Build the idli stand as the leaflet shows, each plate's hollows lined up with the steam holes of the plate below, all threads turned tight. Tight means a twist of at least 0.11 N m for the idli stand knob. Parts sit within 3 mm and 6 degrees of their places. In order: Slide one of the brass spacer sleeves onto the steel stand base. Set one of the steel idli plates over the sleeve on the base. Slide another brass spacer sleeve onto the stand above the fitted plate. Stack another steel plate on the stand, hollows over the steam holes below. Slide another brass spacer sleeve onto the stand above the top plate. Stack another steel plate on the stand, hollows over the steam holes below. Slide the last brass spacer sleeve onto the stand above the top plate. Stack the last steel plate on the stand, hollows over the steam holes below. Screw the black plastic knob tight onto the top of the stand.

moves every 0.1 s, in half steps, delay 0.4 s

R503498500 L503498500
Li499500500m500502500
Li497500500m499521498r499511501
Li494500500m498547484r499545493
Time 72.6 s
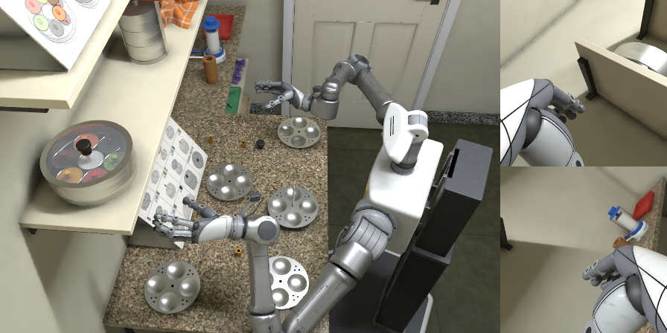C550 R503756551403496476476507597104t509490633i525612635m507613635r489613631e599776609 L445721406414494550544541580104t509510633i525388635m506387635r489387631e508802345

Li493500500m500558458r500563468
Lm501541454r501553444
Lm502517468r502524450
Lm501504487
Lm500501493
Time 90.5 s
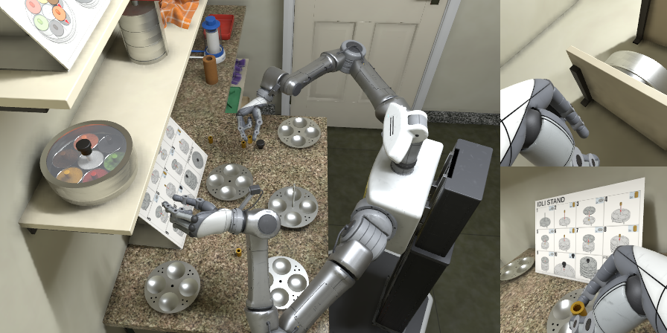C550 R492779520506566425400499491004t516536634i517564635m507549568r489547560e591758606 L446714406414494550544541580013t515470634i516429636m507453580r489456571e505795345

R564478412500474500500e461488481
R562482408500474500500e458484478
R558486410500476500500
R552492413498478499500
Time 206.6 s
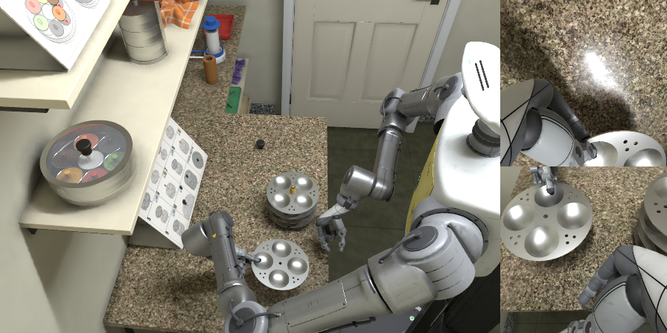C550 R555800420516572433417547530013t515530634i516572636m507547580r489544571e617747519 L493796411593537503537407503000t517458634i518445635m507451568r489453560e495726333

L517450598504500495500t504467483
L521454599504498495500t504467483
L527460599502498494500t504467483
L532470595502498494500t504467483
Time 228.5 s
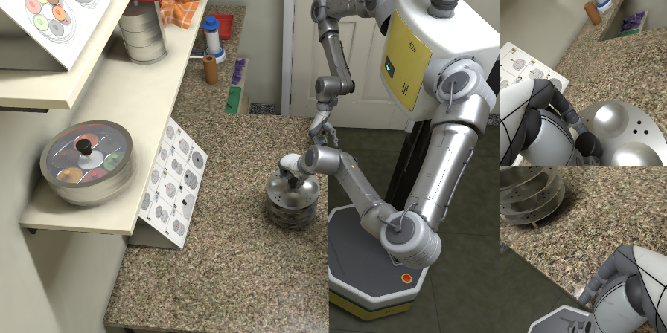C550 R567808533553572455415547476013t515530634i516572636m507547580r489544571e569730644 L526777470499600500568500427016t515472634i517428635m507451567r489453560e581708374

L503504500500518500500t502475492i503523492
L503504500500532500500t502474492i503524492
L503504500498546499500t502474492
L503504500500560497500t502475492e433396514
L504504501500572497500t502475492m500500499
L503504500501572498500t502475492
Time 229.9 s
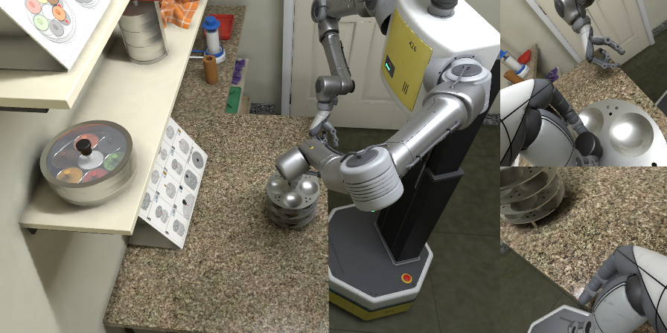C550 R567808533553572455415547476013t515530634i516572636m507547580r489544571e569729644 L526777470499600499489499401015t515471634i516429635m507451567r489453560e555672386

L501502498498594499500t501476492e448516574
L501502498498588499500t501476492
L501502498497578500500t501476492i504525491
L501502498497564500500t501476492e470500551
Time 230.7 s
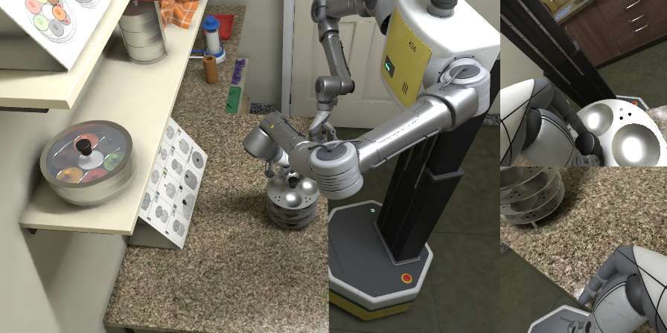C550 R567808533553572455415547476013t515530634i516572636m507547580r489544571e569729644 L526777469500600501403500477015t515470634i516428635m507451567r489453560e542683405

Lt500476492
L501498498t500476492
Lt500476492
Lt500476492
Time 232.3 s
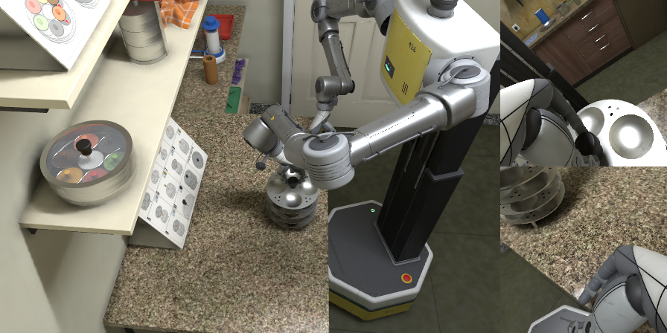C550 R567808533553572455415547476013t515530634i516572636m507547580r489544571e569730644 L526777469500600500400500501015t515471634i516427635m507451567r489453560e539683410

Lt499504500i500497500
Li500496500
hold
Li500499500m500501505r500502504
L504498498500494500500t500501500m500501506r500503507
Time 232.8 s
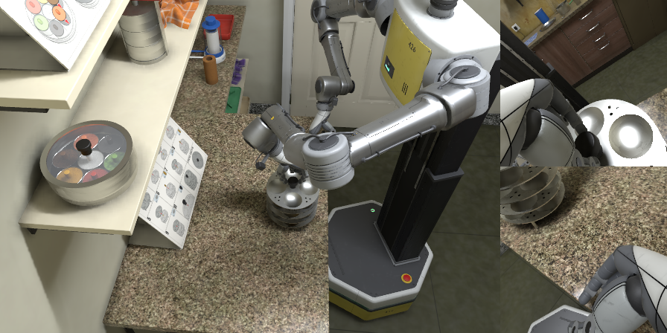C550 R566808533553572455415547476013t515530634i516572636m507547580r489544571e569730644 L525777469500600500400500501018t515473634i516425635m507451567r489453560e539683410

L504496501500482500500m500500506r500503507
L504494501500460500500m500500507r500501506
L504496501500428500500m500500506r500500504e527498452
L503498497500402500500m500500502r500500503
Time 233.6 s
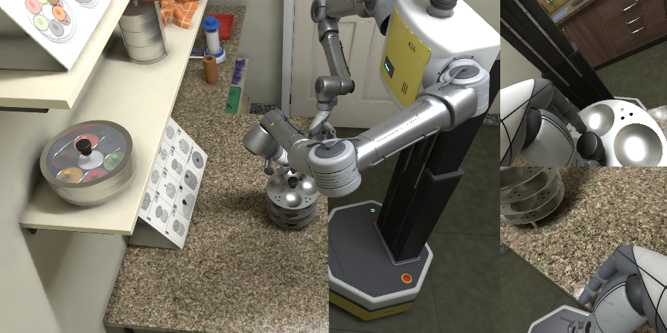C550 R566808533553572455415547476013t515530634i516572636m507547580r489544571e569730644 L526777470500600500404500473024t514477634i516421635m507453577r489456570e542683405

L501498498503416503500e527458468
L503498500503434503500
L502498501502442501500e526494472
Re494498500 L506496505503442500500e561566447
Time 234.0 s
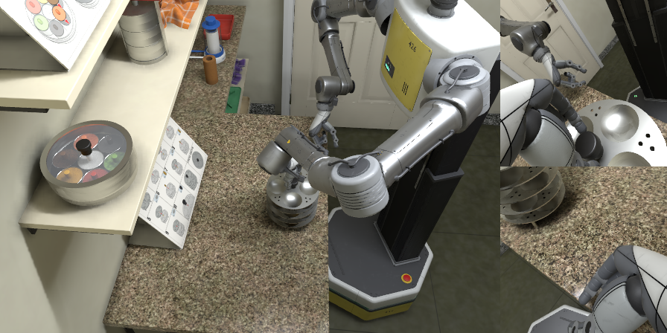C550 R567808533553572455415547476013t515530634i516572636m507547580r489544571e569729644 L526777469500600498460499409024t514477634i516421635m507453579r489457571e552679390

L509500502503432500500e592624431
L505500497502424504500
L504500495500412506500
L501500498500400503500
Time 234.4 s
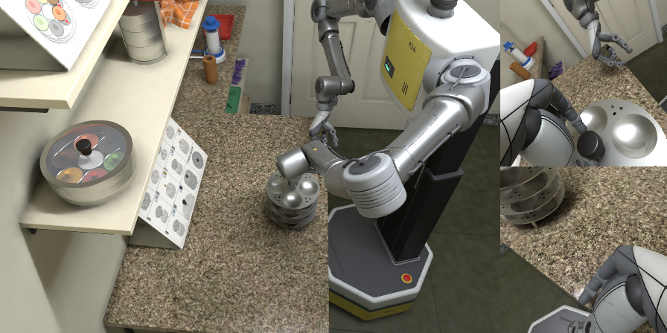C550 R566808533553572455415547476013t515530634i516572636m507547580r489544571e569730644 L525777469500600499501499400024t514477634i516421635m507453580r489457571e557673384

L500498500500390503500e573658522
L499498502499388504500
L500498500499414504500
L502498501499456504500
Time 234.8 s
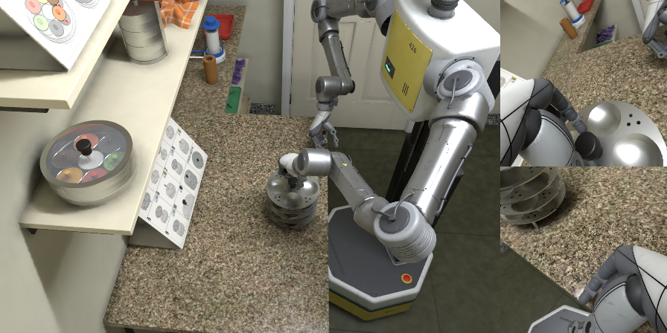C550 R567808532553572455415547476013t515530634i516572636m507547580r489544571e569729644 L526777469501600499559499419024t514477634i516421635m507453580r489457571e576699374

hold
L501500498
hold
hold
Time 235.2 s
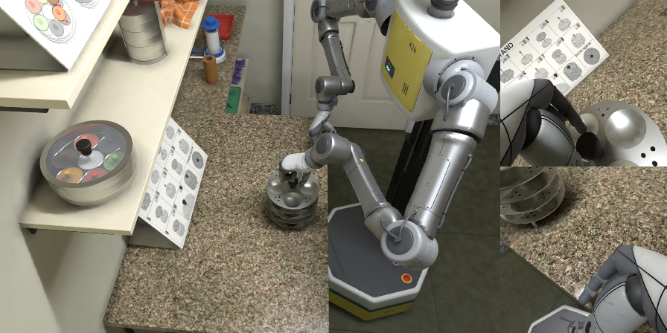C550 R567808533553572455415547476013t515530634i516572636m507547580r489544571e569730644 L526776470501600501596500472024t514477634i516421635m507453580r489457571e586726380

Lt500498500i500502500
Lt501496500i501505500
Li500505500
Lt501496500i500505500
Lt501497500i500504500
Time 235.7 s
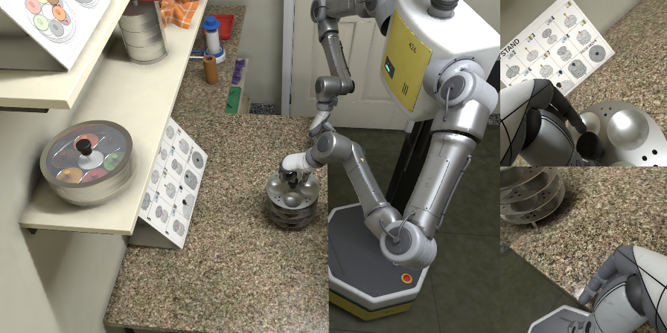C550 R567808533553572455415547476013t515530634i516572636m507547580r489544571e569730644 L526777469500600500597500474024t514477634i516421635m507453580r489457571e586729381

Lt500501500i500502500
Lt500493498i501509498m500500498r500500499
Lt501484496i502516495m500500496r500500497
L503500500500504500500t502478494i503522493
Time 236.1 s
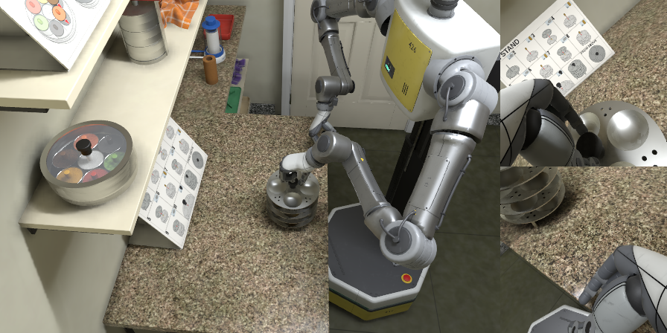C550 R567808533553572455415547476013t515530634i516572636m507547580r489544571e569730644 L526776470500600500596500474017t515473634i516426636m507453580r489457571e586729381

L503504500500514500500t502478494m500500497r500500497
L503508500500528500500t502477493i504522493m500500497r500500497
L503508500501544498500t502476492i504523492m500500497r500500497
L503508500501558498500t502476493i504524492m500500497r500500497
L503508500501572498500t502476493m500500497r500499497e475414468
L504508501500584500500t502476493m500500497r500499497e454392477
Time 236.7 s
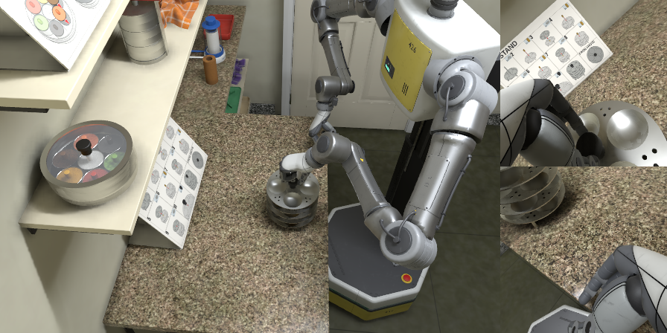C550 R566808533553572455415547476013t515530634i516572636m507547580r489544571e569730644 L526777470500600500596500472014t515471634i516429635m507453577r489457568e586728381

L504508501500594497500t502476493m500500497r500499497
L506508500500596497500t502476493m500500497r500499498
L506508500501584498500t502476493m500499497
L504508498501570498500t502476493r500498499e405372556
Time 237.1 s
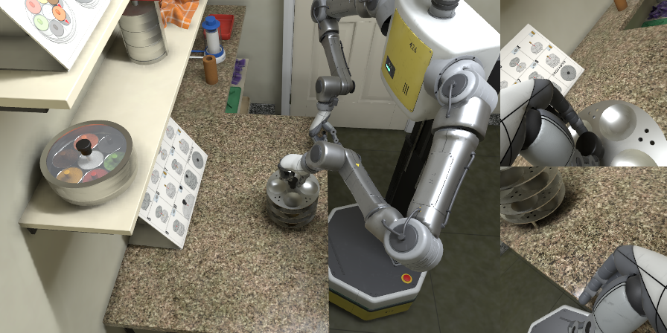C550 R567808532553572455415547476013t515530634i516572636m507547580r489544571e569730644 L525777470499600500577500436014t515471634i516429635m507453573r489456564e584715375

L501508496498564499500t502476492e425426557
L501508496497574497500t502476492e456504539
L503508497498586499500t502476493
L504506495500596497500t502477493
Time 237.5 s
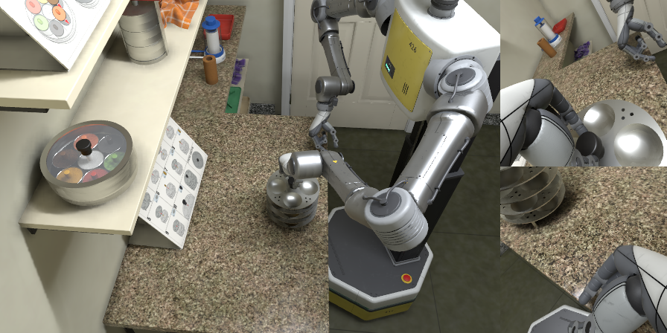C550 R567808532553572455415547476013t515530634i516572636m507547580r489544571e569729644 L526777470499600499529500404014t515471634i516429635m507453569r489455561e567686377

L503506497500600497500t502476493
L504506498498602496500t502477493e442524572
L504506498498604499500t502477493
L503506497497596500500t502477493e448508574
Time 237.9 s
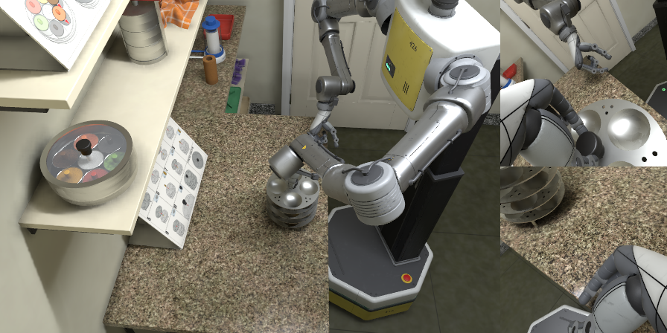C550 R567808533553572455415547476013t515530634i516572636m507547580r489544571e569730644 L525777470499600499479499402014t515471633i516428635m507452568r489453560e557681385

L503506497497584500500t502477493
L503506497497568500500t502477493
L504506495498554499500t502477493
L502506494498534499500t502477493e483502533
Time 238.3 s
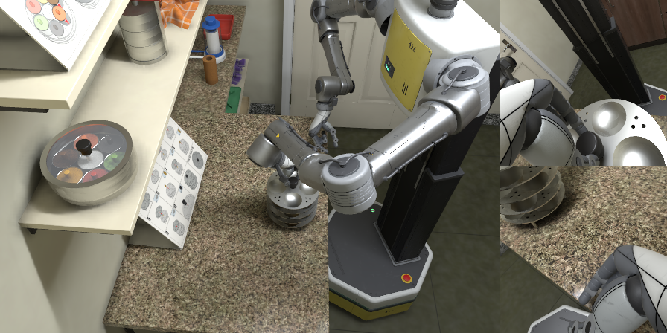C550 R566808533553572455415547476013t515530634i516572636m507547580r489544571e569730644 L526777470499600501415500447014t515470633i516428635m507452568r489453560e547686397

Lt502476493
Lt502477493
Lt502477493
L503500497500500500500t502477493
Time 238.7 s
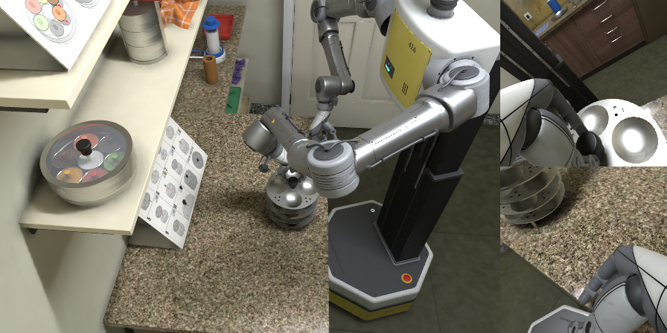C550 R567808533553572455415547476013t515530634i516572636m507547580r489544571e569730644 L526777470500600501400500494014t515470634i516428635m507452568r489453560e541686407

Lt502477493
Lt502477493
Lt502477493
Lt501477493
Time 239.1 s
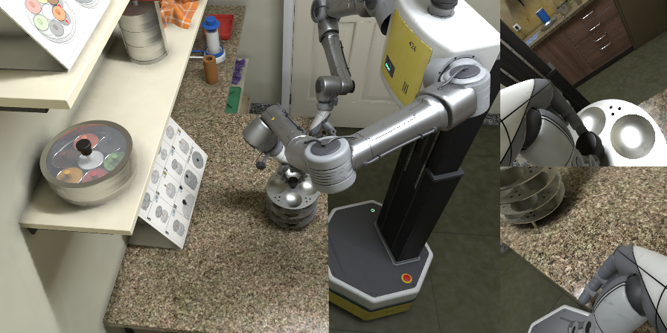C550 R567808533553572455415547476013t515530634i516572636m507547580r489544571e569729644 L526777470500600500400500500014t515470634i516428635m507452568r489453560e540686409

L504498498t501477493
Lt501476493
Lt502476492
Lt502476492
Lt501485496i503515496
Lt500497500i500503500
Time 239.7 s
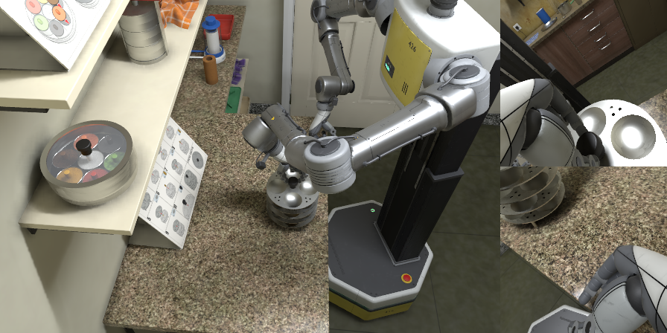C550 R567808533553572455415547476013t515530634i516572636m507547580r489544571e569729644 L526777470500600500400500500015t515471634i516428635m507452568r489453560e540685409

Lt500501500i500499500
hold
L501500498t500500499i500499500
Lt500500499i500499500
Lt499504500i500496500
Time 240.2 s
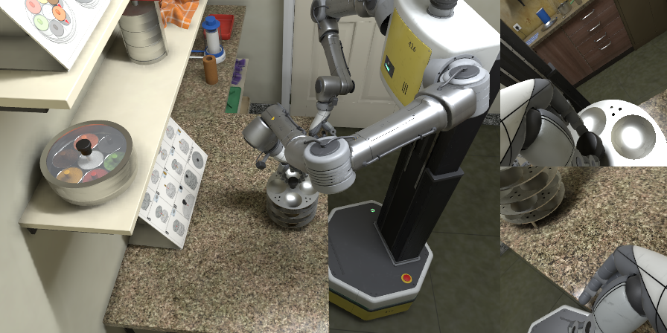C550 R567808533553572455415547476013t515530634i516572636m507547580r489544571e569729644 L526777470500600500400500500016t515471634i517428635m507452568r489453560e540685409

Li500496499
Lm500500501r500501501
Li500499500m500501506r500502505
L504498498500496500500r500501506
L504498498499484502500m499500506r500501506
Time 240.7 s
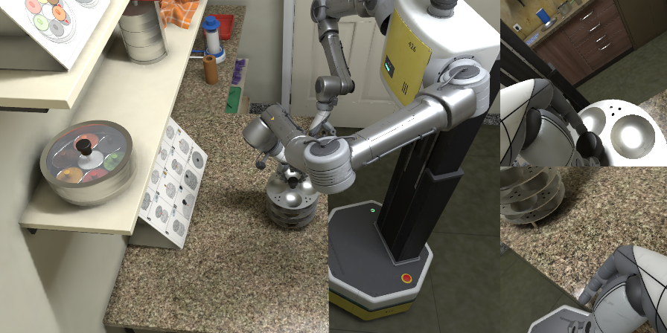C550 R567808533553572455415547476013t515530634i516572636m507547580r489544571e569729644 L526777470500600500400500500019t515474633i516425635m507452568r489453560e540685409

L503498497499462502500m499500506r500501506
L501500498500428500500m500500506e530500449
L503500497502402501500m500501504r500501503
L504498495502392501500m500500502e554494420
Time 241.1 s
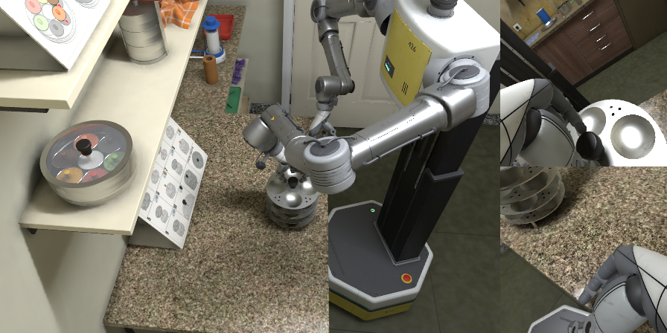C550 R567808533553572455415547476013t515530634i516572636m507547580r489544571e569729644 L526777470500600500400500499023t514477634i516422635m507453573r489455565e540685409

L504498495502392501500
L503498497502392501500e557482433
L501498498502396501500
L501498498503410503500e539466457
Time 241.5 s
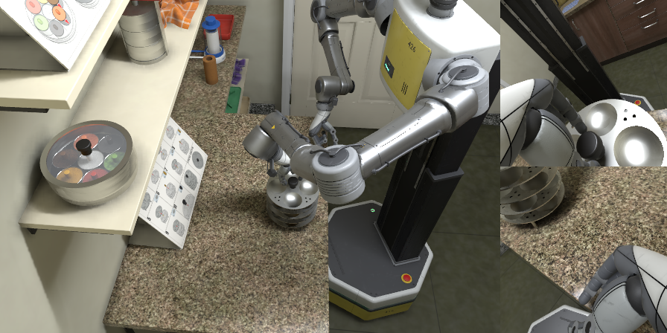C550 R566808533553572455415547476013t515530634i516572636m507547580r489544571e569730644 L526777470500600499407500464023t514477634i516422635m507453579r489456570e545685400

L503500500503422503500
L504498501504428501500e546520461
L505496504504426501500e576582447
L507500501502422501500
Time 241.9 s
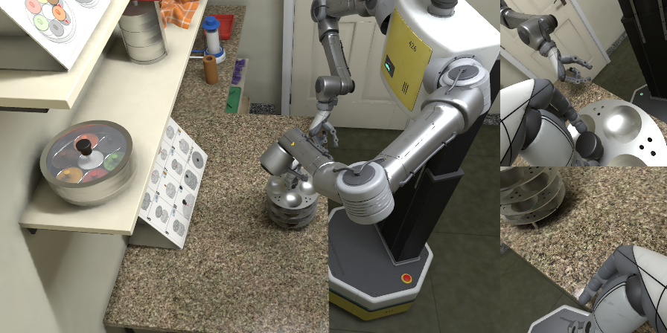C550 R567808533553572455415547476013t515530634i516572636m507547580r489544571e569729644 L526777469500600498458498409023t514477634i516422635m507453580r490457571e556681386

L507500498500414503500
L504500498502402504500
L500500500500392506500e587666518
L499500502499388504500
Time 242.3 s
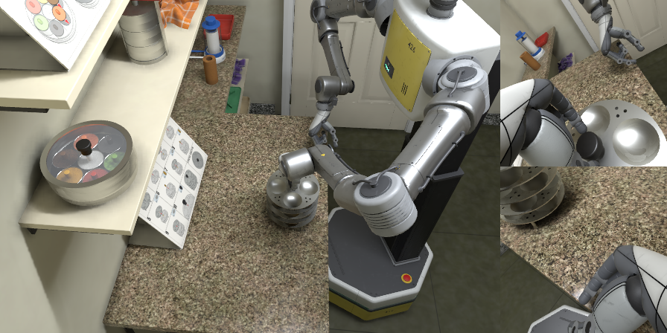C550 R566808533553572455415547476013t515530634i516572636m507547580r489544571e569729644 L525777470501600499519499402023t514477634i516422635m507453580r490457571e566685377

L500498500500388503500
L500498500499390502500
L502500501497412503500e490588580
L502498501497454503500
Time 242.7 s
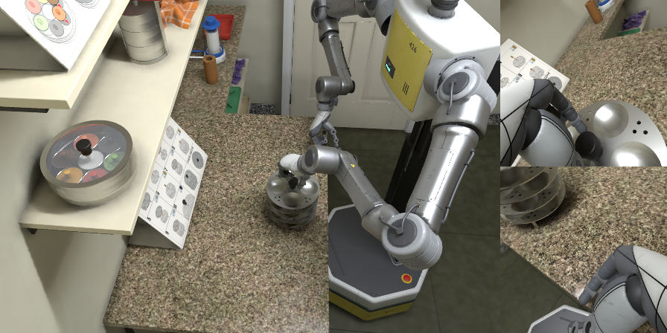C550 R567808532553572455415547476013t515530634i516572636m507547580r489544571e569729644 L526777469501600500569499428023t514477634i516422635m507453580r490457571e584714375

L501498498
L503498497497498500500
hold
hold
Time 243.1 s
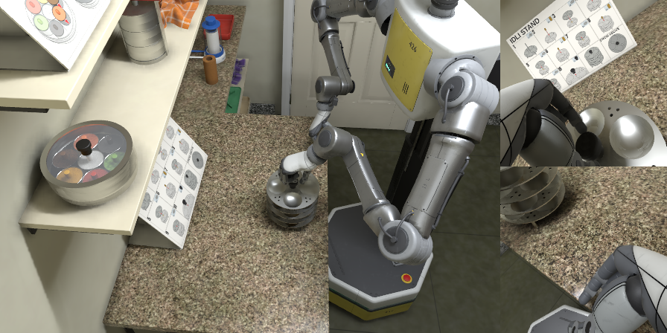C550 R567808533553572455415547476013t515530634i516572636m507547580r489544571e569729644 L526777470501600501600499502023t514477634i516422635m507453580r490457571e588738389

hold
Lt500497500i500503500
L503500500t501496500i500504500
Li500504500
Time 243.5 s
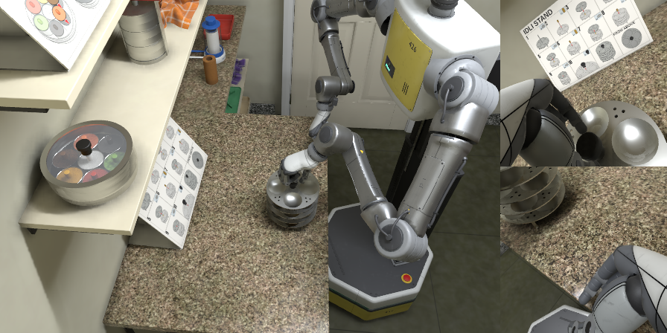C550 R567808533553572455415547476013t515530634i516572636m507547580r489544571e569729644 L526777469500600500600500508023t514477634i516422635m507453580r490457571e587740391

Lt501497500i500504500
Lt501497500i500504500
Li500505500
Lt500497499i500504499
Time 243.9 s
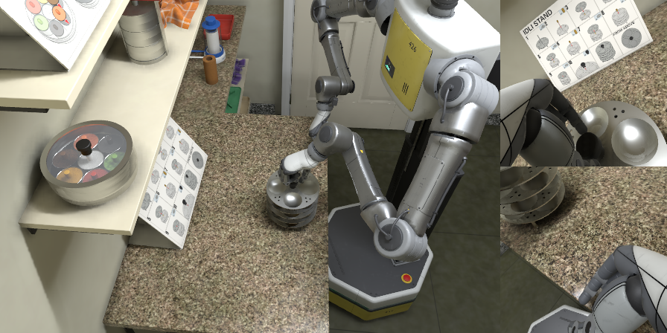C550 R567808533553572455415547476013t515530634i516572636m507547580r489544571e569729644 L526777470500600500600500508021t514475634i516423635m507453580r490457571e587740391

Lt501487497i502514496m500500498r500500498
Lt502478494i504522493m500500496r500500497
Lt502476493i504524492r500500497
L503500500500508500500t502475492i503524491m500500497r500500497
L503506500500520500500t502476492m500500497r500500497
L503508500500534500500t502476492m500500497r500500497
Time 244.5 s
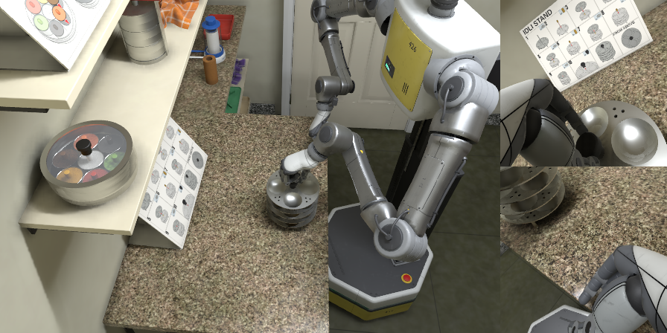C550 R567808533553572455415547476013t515530634i516572636m507547580r489544571e569729644 L526777470500600500600500508015t515472634i516427635m507453579r490457571e587740391

L503506500500548500500t502476492i504524492m500500497r500500497
L501506498500564500500t502476493m500500497r500499497
L503506497501576498500t502476493m500500497r500499497
L503506497501588498500t502476492m500500497e485400443
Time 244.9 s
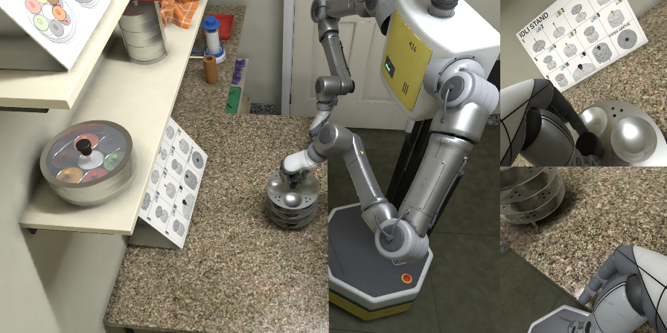C550 R567808533553572455415547476013t515530634i516572636m507547580r489544571e569729644 L526777470500600500600500502014t515471634i516428635m507453575r490456566e587738390

L504508498501596498500t502476492m500499498r500499498
L504508498501600498500t502476493m500499498
L504508498501602498500t502476493m500499499r499499499e414350496
L504506498503596497500t502476493m500499499r499499499e394340523
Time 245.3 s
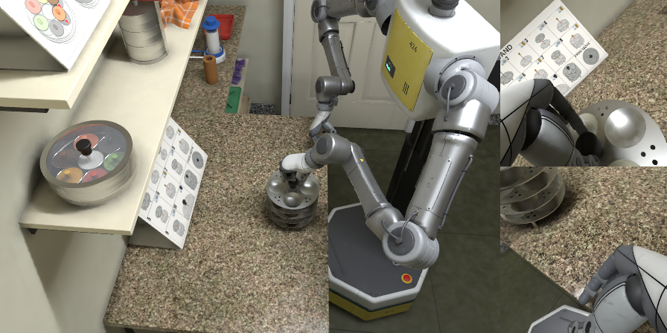C550 R567808533553572455415547476013t515530634i516572636m507547580r489544571e569729644 L526777470500600499595500467014t515471634i516428635m507453571r490456563e587727380

L503506497503582497500t502476493
L501506496498572499500t502476492e410392557
L500508494497576500500t502476492e440468549
L501506496498586499500t502477493
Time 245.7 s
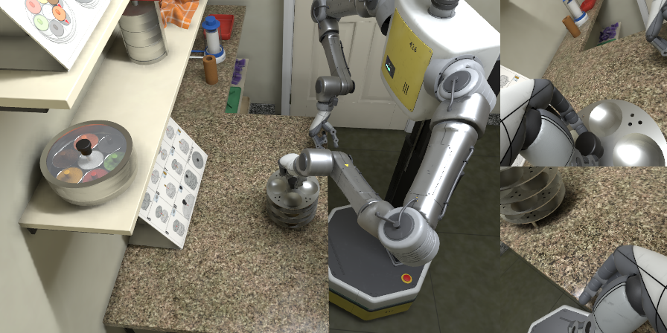C550 R567808532553572455415547476013t515530634i516572636m507547580r489544571e569729644 L526777470499600499544499410014t515471634i516428635m507452568r489455561e576700374

L503506497500596497500t502477493
L503506497500602497500t501477493
L503506497500604497500t501477493e443524567
L503506497498602499500t501477493
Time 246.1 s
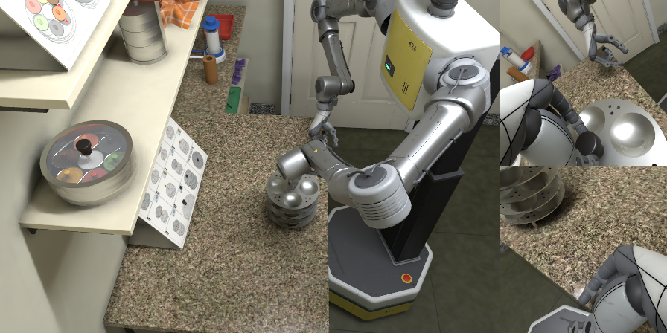C550 R567808533553572455415547476013t515530634i516572636m507547580r489544571e569729644 L526777469499600499490499401014t515470633i517428635m507451568r489454560e559679382

L503506497496596499500t501477493
L503506497496586499500t501477493e454510573
L503506497498572499500t501477493
L504506495498556499500t501477493
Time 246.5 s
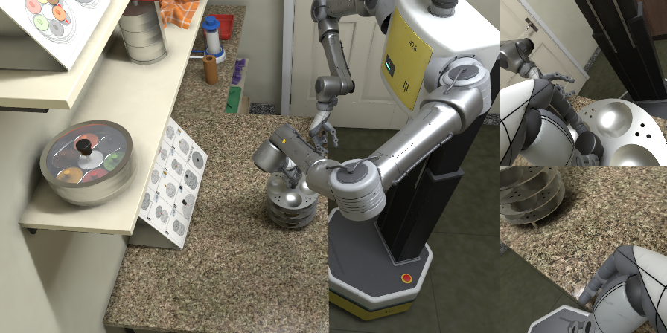C550 R566808533553572455415547476013t515530634i516572636m507547580r489544571e569729644 L526777469499600501428500430015t515470633i516428635m507451568r489454560e550685393

L504506495497538500500t501476493
Lt501476493
L503506497500506500500t501476493
Lt501476492
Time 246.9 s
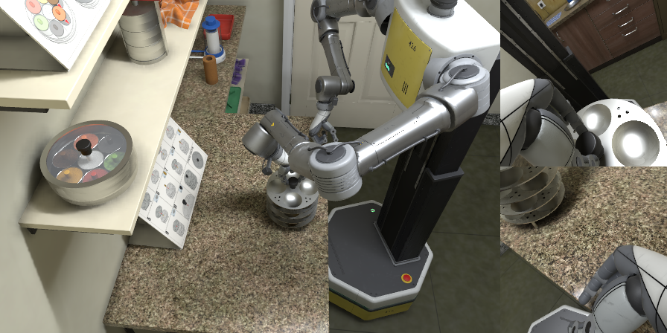C550 R567808533553572455415547476013t515530634i516572636m507547580r489544571e569729644 L526777470500600500402500478015t515470634i516428635m507451568r489454560e542686405

Lt501476492
L503500497t501476492
Lt501476493
L503500497t501476492
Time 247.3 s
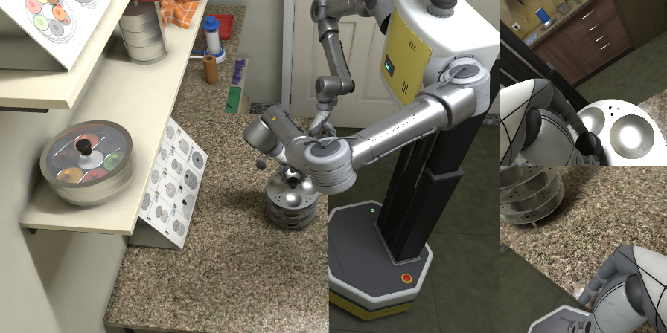C550 R567808533553572455415547476013t515530634i516572636m507547580r489544571e569729644 L526777470500600500400500500015t515471634i516428635m507451568r489454560e540686409

Lt501476492
Lt501476492
Lt501476492
Lt501476492
